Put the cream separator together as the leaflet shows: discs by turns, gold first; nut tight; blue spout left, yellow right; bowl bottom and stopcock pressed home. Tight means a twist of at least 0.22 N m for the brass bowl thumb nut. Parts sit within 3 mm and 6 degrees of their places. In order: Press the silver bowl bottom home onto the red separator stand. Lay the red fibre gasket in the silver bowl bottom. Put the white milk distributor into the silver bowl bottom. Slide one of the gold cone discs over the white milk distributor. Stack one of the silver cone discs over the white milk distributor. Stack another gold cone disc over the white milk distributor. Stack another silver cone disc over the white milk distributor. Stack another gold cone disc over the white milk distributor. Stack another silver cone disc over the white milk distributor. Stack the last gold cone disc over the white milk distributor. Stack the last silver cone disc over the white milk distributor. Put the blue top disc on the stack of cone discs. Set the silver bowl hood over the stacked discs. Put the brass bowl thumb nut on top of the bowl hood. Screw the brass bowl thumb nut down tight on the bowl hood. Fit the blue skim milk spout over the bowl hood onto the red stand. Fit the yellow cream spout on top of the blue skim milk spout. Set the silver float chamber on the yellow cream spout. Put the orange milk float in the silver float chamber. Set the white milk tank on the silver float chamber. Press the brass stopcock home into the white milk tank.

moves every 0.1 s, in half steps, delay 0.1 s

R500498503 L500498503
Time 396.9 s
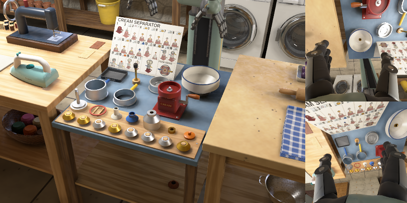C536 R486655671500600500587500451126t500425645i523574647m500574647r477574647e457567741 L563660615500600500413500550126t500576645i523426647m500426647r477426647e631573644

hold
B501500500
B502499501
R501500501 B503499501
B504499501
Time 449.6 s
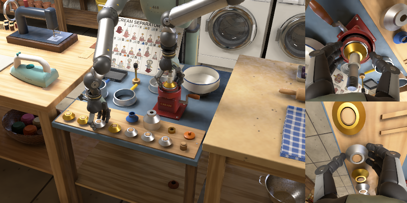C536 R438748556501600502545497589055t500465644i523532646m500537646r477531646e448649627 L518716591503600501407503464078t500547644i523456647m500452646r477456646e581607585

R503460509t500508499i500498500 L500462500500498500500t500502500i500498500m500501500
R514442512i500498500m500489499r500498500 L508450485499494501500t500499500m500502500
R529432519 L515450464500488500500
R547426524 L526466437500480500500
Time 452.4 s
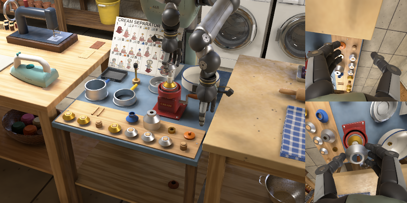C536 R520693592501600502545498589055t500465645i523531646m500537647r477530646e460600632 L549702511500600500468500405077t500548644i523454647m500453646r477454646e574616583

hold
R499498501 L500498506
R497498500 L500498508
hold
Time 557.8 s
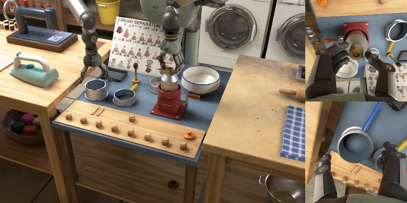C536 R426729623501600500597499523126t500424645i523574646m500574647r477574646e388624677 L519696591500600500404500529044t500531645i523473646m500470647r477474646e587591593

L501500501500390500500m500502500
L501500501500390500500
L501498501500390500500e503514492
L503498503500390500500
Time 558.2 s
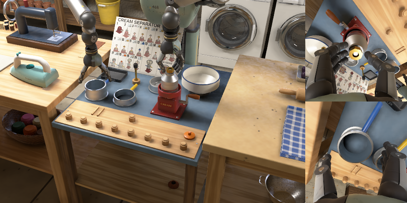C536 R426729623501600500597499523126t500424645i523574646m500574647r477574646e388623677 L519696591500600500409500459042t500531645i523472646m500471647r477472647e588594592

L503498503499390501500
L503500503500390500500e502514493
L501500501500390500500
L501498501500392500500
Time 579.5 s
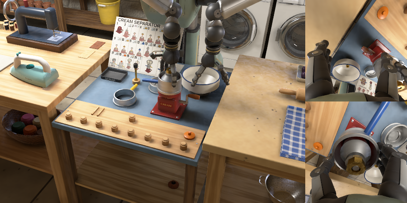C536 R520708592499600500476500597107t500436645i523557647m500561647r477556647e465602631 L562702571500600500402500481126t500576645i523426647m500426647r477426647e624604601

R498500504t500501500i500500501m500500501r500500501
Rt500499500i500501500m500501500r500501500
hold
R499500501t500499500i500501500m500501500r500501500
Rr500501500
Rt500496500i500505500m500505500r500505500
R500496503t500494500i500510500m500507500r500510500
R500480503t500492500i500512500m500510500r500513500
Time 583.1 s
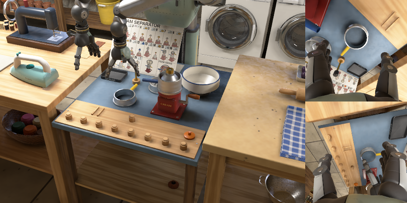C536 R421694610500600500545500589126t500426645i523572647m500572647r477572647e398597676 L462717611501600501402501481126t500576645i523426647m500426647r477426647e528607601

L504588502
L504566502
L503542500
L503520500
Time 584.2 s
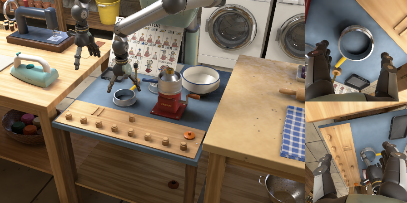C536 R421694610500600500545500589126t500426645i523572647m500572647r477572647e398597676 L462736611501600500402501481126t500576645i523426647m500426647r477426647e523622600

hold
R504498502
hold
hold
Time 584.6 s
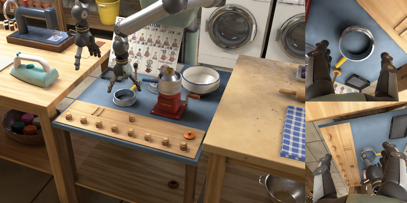C536 R421694610500600500545500589126t500426645i523572647m500572647r477572647e398597676 L463736611501600500402501481126t500576645i523426647m500426647r477426647e524622600

L503524500e497530497
L504550499e497558494
Re504496496 L504550499e496556496
L503534500e496534498
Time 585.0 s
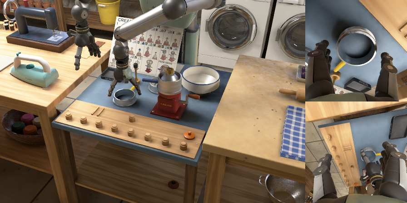C536 R421695610500600500545500589126t500426645i523572647m500572647r477572647e399597676 L463744611501600501402501481126t500576645i523426647m500426647r477426647e523631599

L501516501e496516501
L503506503
hold
hold
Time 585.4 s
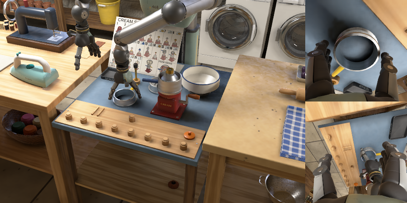C536 R421694610500600500545500589126t500426645i523572647m500572647r477572647e399596676 L463747611501600501402501481126t500576645i523426647m500426647r477426647e523632599

Lt500498500i500502500m500502500r500502500
Lt500495500i500506500m500505500r500506500
Lt500492500i500508500m500508500r500508500
Lt500490500i500510500m500510500r500509500
Lt500490499i500510499m500510499r500510499
Lt500492499i500510499m500510499r500510499
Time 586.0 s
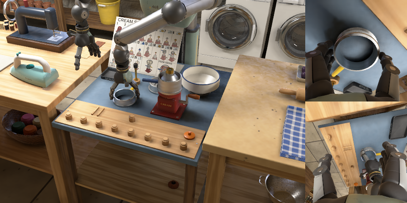C536 R421694610500600500545500589126t500426645i523572647m500572647r477572647e399596676 L463746611501600500402501481109t500564645i523439647m500438647r477438647e523632599

Lt500496500i500503500m500499500r500503500
Lt500506500i500503500r500503500
Lt500497502m500506501
Lt500489503i500507501m500511501r500507501
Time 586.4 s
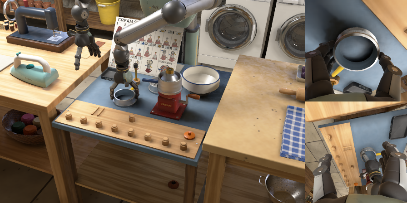C536 R421694610500600500545500589126t500426645i523572647m500572647r477572647e399596676 L463746611501600500402501481110t500566645i523444647m500439647r477443647e523632599

L501494501t500479502i500511501m500514501r500511501
L501478501
L503456500t500480501i500511500m500513500r500511500
L503428500
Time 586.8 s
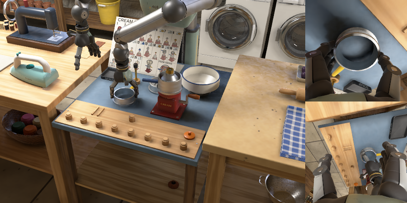C536 R421694610500600500545500589126t500426645i523572647m500572647r477572647e399596676 L463742611501600500402501481105t500563645i523445647m500441647r477445647e524629598

L503404500m500514501
L501392501m500513501
L501388501
L501388501
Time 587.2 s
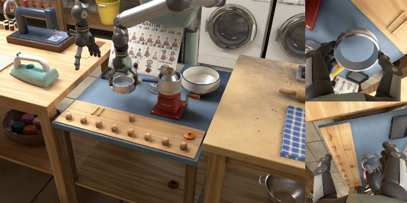C536 R421694610500600500545500589126t500426645i523572647m500572647r477572647e399596676 L463720611500600500402500481105t500564645i523446647m500441646r477446647e528615598

L504392499
L516408496500510500500
L529434493500522500500
L539462489501530499500
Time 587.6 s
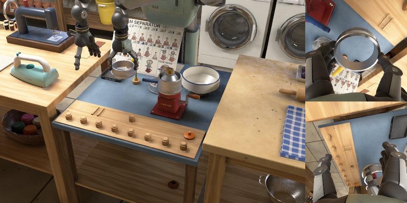C536 R421694610500600500545500589126t500426645i523572647m500572647r477572647e399596676 L465701610500600500401500489105t500564645i523446647m500441646r477446647e535603599

L547482486501534499500
L550488483500536500500e541474492
L549486485500536500500
L550480486500538500500
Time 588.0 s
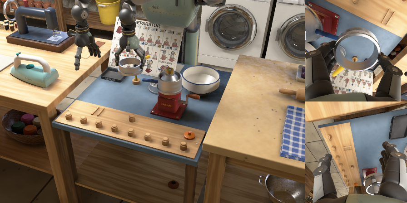C536 R421694609500600500545500589126t500426645i523572647m500572647r477572647e399596676 L475697606501600500401501515105t500564645i523446647m500441646r477446647e544597597

L551476485500538500500
L549472485500536500500
L549470485501536499500
L550470486501536499500
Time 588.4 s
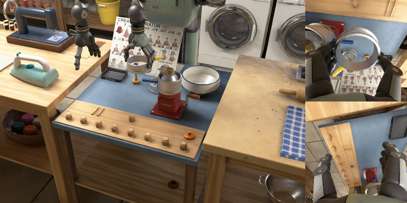C536 R421694610500600500545500589126t500426645i523572647m500572647r477572647e399596676 L486692603501600500410501543105t500564645i523446647m500441646r477446647e555591596

L549470485500536500500
L549470485500538500500
L550472486500538500500
L551476485500536500500
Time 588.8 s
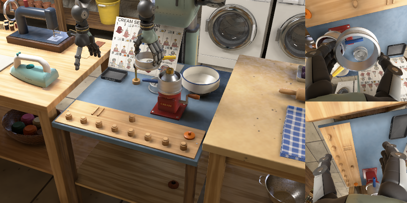C536 R421694610500600500545500589126t500426645i523572647m500572647r477572647e399596676 L496686599500600500425501566105t500564645i523446647m500441646r477446647e566586597

L550480483500536500500
L549488485500536500500
L549494488500536500500e539488507
L550500486500538497500
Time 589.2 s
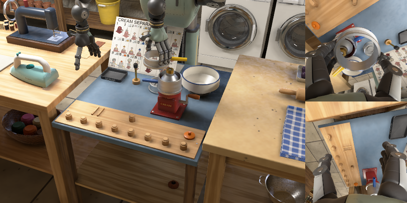C536 R421694609500600500545500589126t500426645i523572647m500572647r477572647e399596676 L507683596500600499446500584105t500564645i523446647m500441646r477446647e577583598

L549504485499538499500
L546508488500534500500
L543508487500532500500
L533506491500524500500
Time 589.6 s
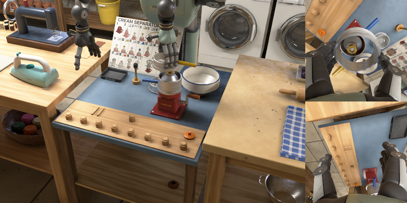C536 R421694610500600500545500589126t500426645i523572647m500572647r477572647e399596676 L516685592500600499471501596105t500564645i523446647m500441646r477446647e586583598

L521502494500516500500
L511500498
hold
hold
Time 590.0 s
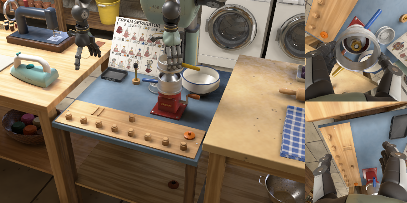C536 R421694610500600500545500589126t500426645i523572647m500572647r477572647e399596676 L519685591500600499478501597105t500564645i523446647m500441646r477446647e588584598

hold
hold
L501514501499504499500
L501530501
L500546500499502499500
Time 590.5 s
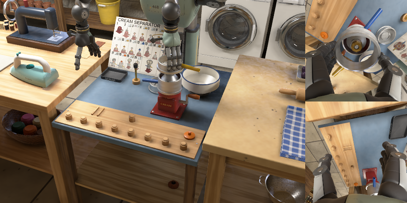C536 R422694610500600500545500589126t500426645i523572647m500572647r477572647e399596676 L519689591501600499479501598105t500564645i523446647m500441646r477446647e587585597

L500552500
L501542501
L503528503
L503510503
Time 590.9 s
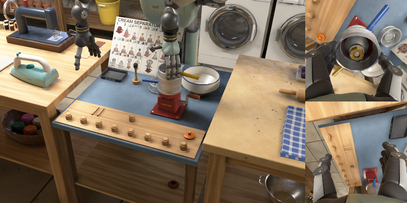C536 R421694609500600500545500589126t500426645i523572647m500572647r477572647e399596676 L519698591501600498479502598105t500564645i523446647m500441646r477446647e584590594

L503502503
hold
hold
L500498500
hold
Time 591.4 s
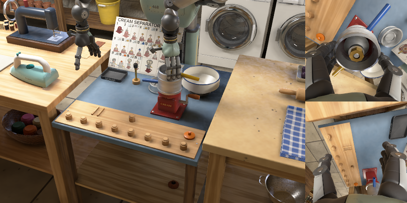C536 R421694610500600500545500589126t500426645i523572647m500572647r477572647e399596676 L519699591501600498479502598105t500564645i523446647m500441646r477446647e584590593

L500498500
hold
hold
hold
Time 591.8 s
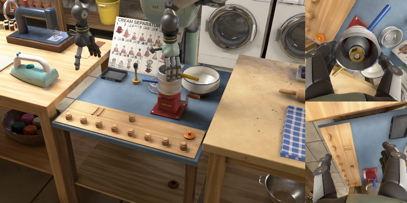C536 R421694610500600500545500589126t500426645i523572647m500572647r477572647e399596676 L519699590501600498479502598105t500564645i523446647m500441646r477445647e584590593

Lt500490502i500505500m500507501r500505500
L501500501t500499500i500500501m500500501r500500501
Lt500501500i500499500m500499500r500499500
hold
Lt500501500i500499500m500499500r500499500
hold
Lt500504500i500495500m500496500r500495500
Lt500506500i500490500m500493500r500490500
Lt500507500i500487500m500491500r500488500
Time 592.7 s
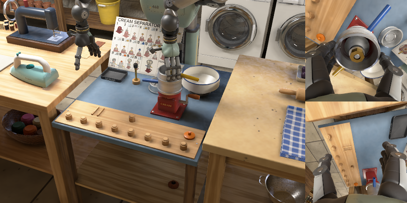C536 R421694610500600500545500589126t500426645i523572647m500572647r477572647e399596676 L519699590501600498479502598114t500568644i523441647m500437646r477441647e584590593

Lt500506500i500489500m500492500r500489500
Lt500503501
Lt500500501
hold
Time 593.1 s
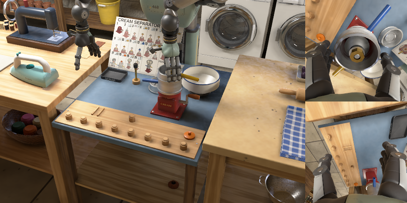C536 R421694610500600500545500589126t500426645i523572647m500572647r477572647e399596676 L519699590501600498479502598126t500575645i523428647m500427646r477428647e584590593

R501492501 L503494503t500499500m500501500e496490504
R501482501e502486496 L503482503e496480504
R501470501e502472496 L500470503e497472500
R503460503e502464496 L501460501e499466499
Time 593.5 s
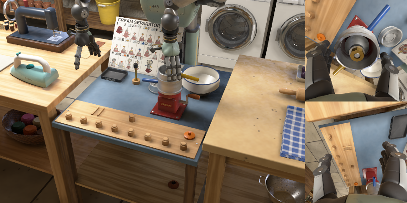C536 R421692609500600500545500589126t500426645i523572647m500572647r477572647e399593676 L519696591501600498480502598126t500573645i523428647m500428646r477428647e583586594

R503450503e501458499 L501452501e500458500
R501448501e501458499 L501450501e501458501
R503454500e502460496 L501454501e500460500
R503460500e502462496 L501458501e499462499
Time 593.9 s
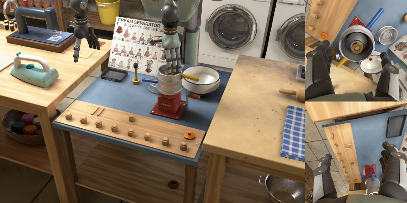C536 R421681610500600500545500589126t500426645i523572647m500572647r477572647e399584677 L519686591501600498479502598126t500574645i523428647m500428646r477428647e584577595

R501462501e500462494 L501462501e497464497
R501460501e502462496 L501462501e497462497
R501458501e502460496 L501458501e497460500
R503458503e502460496 L503460503e497462500
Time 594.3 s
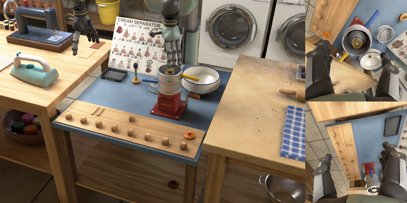C536 R421673609500600500545500589126t500426645i523572647m500572647r477572647e399575676 L519677590501600498479502598126t500574645i523428647m500428646r477428647e584568595

R503458503e502462496 L503460503e499462499
R501462501e500464494 L501462501e497464497
R501458501e502460496 L501458501e497462497
R501458501e502458496 L501458501e497460497
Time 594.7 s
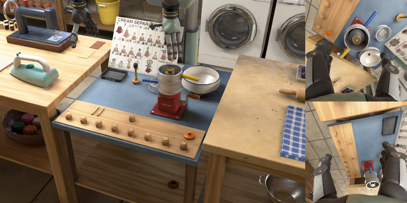C536 R421664609500600500545500589126t500426645i523572647m500572647r477572647e399566677 L519669591501600498479502598126t500574645i523428647m500428646r477428647e584559594

R503458503e502460496 L501458501e499460499
R503458503e502462496 L501458501e497460500
R501458501e502462496 L503460503e499462499
R501458501e502460496 L503458503e497462497
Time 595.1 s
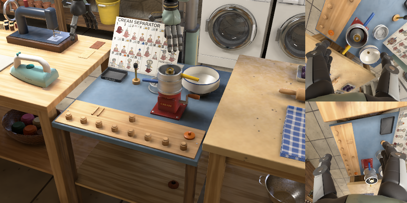C536 R422655610500600500545500589126t500426645i523572647m500572647r477572647e399557677 L519660590501600498479502598126t500574645i523428647m500428646r477428647e584550595

R501464501e500462494 L501464501e496464496
R503474503e500468492 L501474501e493470493
R501486501 L501486501e495484494
R501494501
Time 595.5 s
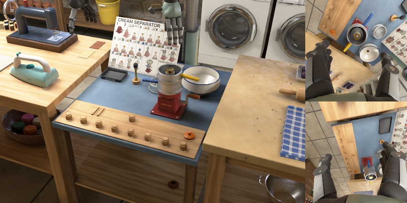C536 R422649610500600500545500590126t500426645i523572647m500572647r477572647e399550676 L519653591501600498479502598126t500574645i523428647m500428646r477428647e583544594

hold
hold
hold
hold
R517510506500504500500t500498500i500502500m500502500r500502500 L510508490500494500500t500497500i500503500m500504500r500503500
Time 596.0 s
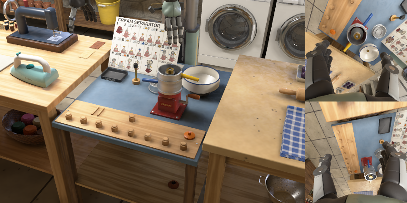C536 R421649609500600500545500589126t500426645i523572647m500572647r477572647e399550676 L519653590501600498479502598126t500574645i523428647m500428646r477428647e583544594

R534528513500508500500 L519522474500486500500t500493500i500507500m500508500r500507500
R552548517500512500500t500499500e491540478 L531538454500478500500t500490500i500509500m500510500r500509500
R567560522500514500500e491550470 L539548439500470503500t500489499i500510499m500510500r500510499e533558474
R574568527500516500500e501544463 L545554434500466503500t500491499i500510499m500510500r500510499e541570470
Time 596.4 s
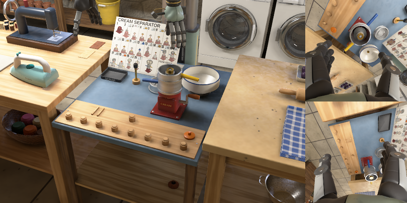C536 R430657612500600500551500586126t500424645i523574647m500574647r477574647e397557672 L523659583502600499467502595110t500565645i523436647m500438646r477436647e588551590

R578570526500516500500e510536455 L549556432500464500500t500494500i500510500m500511500r500510500e539574475
R580570527500516500500e517538448 L548558431500464500500t500495500i500510500m500511500r500510500e530566480
R577570530500518500500e520544446 L546558432499464501500t500494500i500511500m500512500r500511500
R577574530499518499500e526548443 L545558431497464500500t500492500i500511500m500512500r500511500
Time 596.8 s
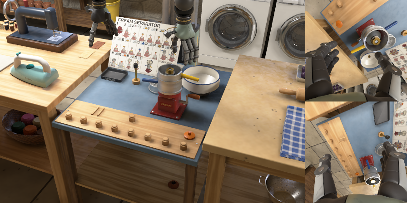C536 R446672617500600500561500579126t500424645i523574647m500574647r477574647e401566661 L533672567501600500443500582089t500558645i523449647m500451646r477449647e596565586

R575574528499518499500e530550442 L545556431497464500500t500491500i500511500m500512500r500511500e516562488
R573570528500516500500e536554442 L544554432500464500500t500491500i500512500m500511500r500512500e515564489
R577572530500516500500e543560441 L548558431500464500500t500491500i500512500m500511500r500512500
R578572528499518499500e549566444 L545558431499464501500t500490500i500512500m500511500r500512500
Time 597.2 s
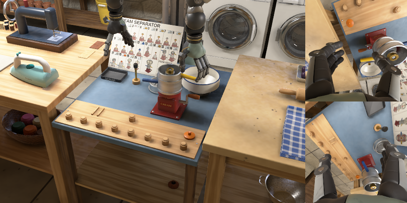C536 R463689623500600500571500570126t500424645i523574647m500574647r477574647e409578648 L542685551501600500423500563066t500549645i523463647m500465646r477463647e598577584

R574570527499518499500e553568448 L544554432499466501500t500490500i500512500m500512500r500512500
R574574530500516500500e560572453 L541552435497466500500t500490500i500506500m500505500r500510500e486554491
R574574530500516500500e562572456 L536548442499468499500t500489500i500505500m500505500r500505500e481556491
R575574528499518499500e564572463 L528538457500476500500t500489500i500504500r500503500e480548494
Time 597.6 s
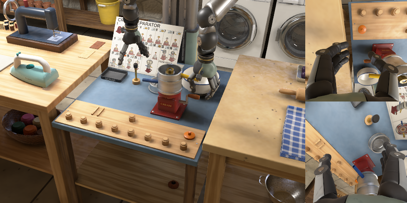C536 R479705629500600500580500561126t500424645i523574647m500574647r477574647e422593637 L552697536500600500409500541045t500538645i523474647m500476647r477476647e596588582

R574572530499518499500e562576473 L518522472499486501500t500488500
R572570531500516500500e566580480 L507508490497494500500t500497499m500502500r500503500
R575570531500516500500e568580486 L500498500t500493498i500505499m500504499r500505499
R568566527499516499500e564568492 Lt500497500i500501500m500499500r500501500
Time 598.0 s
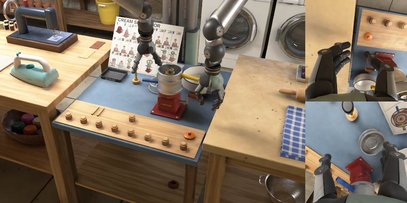C536 R494720634500600501586500551126t500424645i523574647m500574647r477574647e433606633 L556702531500600500405500532032t500528645i523478647m500478646r477478647e595591582

R561562525499514499500 Lt500497500i500501500m500501500r500501500
R549548520500512500500 Lt500492498i500503499m500503499r500503499
R532530514500508500500 Lt500498500i500498500m500499500r500498500
R515514508
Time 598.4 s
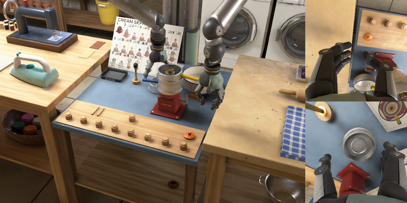C536 R508733639500600501591500541126t500424645i523574647m500574647r477574647e446620632 L556702531500600500405500533026t500524644i523480646m500480646r477481646e595591582

Lt500502501
R499498501499500499500
hold
hold
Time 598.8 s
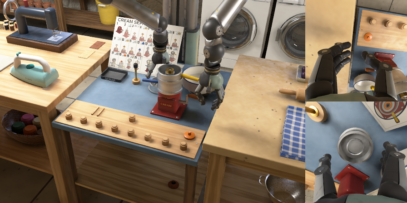C536 R510735639500600500592499539126t500424645i523574647m500574647r477574647e448622632 L555702531500600500405500533027t500523645i523478646m500479646r477479646e595591582

hold
R497498503 L498498504
hold
R497500503 L497496506
hold
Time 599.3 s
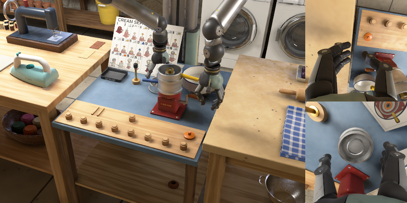C536 R509735639501600500592499539126t500424645i523574647m500574647r477574647e448622632 L555702531500600500405500533027t500523645i523478646m500478646r477478646e595591582

hold
hold
R499524501
R500548500e501538516
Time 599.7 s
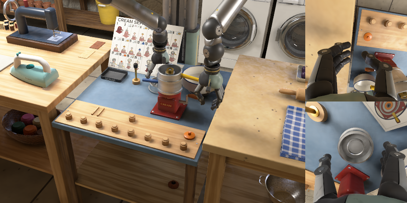C536 R509737639501600500592499539126t500424645i523574647m500574647r477574647e448623633 L555702531500600500405500533027t500523645i523478646m500478646r477478646e595591582

R499548501e496548523
R497532503e495534518
R497516503
hold
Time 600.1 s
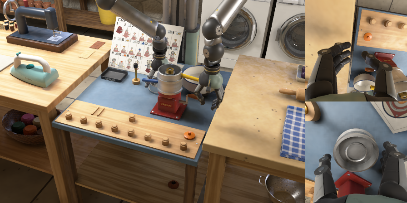C536 R509745639501600500592499539126t500424645i523574647m500574647r477574647e448630636 L555702531500600500405500533027t500523645i523478646m500478646r477478646e595591582

hold
Rt500502500i500498500m500498500r500498500
Rt500506500i500495500m500495500r500495500
R500500503t500508500i500492500m500492500r500492500
Rt500510500i500491500m500490500r500491500
Rt500510500i500490500m500490500r500490500
Rt500509500i500490500m500490500r500490500
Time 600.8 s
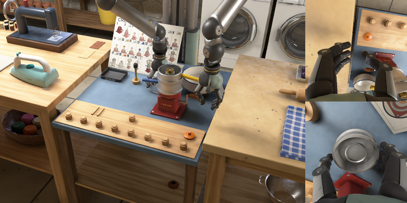C536 R509745639501600500592499539112t500434645i523563647m500563647r477563647e448631636 L555702531500600500405500533027t500523645i523478646m500478646r477478646e595591582

Rt500502500i500497499m500500499r500497499
Rt500494500i500497500m500502500r500497500
R499498501t500501501i500501500m500497501r500499500
Rt500510502i500496501m500493501r500495501
Rt500520502i500491501m500487501r500491501
Rt500520502i500490501m500487501r500490501
